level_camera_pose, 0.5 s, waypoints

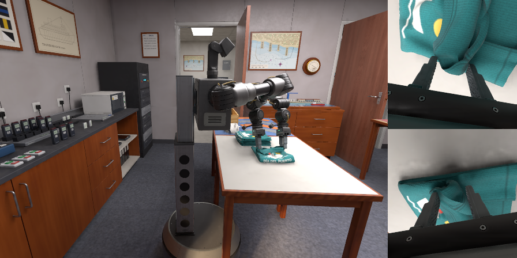R 425 457 1208, 8 96 -26, 8 26 96, 46. L 584 455 1205, -3 92 -38, 5 38 92, 52. Base. Camera 509, 0 27 96, 100 0 0
R606614552508596474508526596046 L646614551497592462505538592052 B500500500

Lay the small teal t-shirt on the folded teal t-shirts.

R607614550515598486508513599082 L644613550493598482504519598077
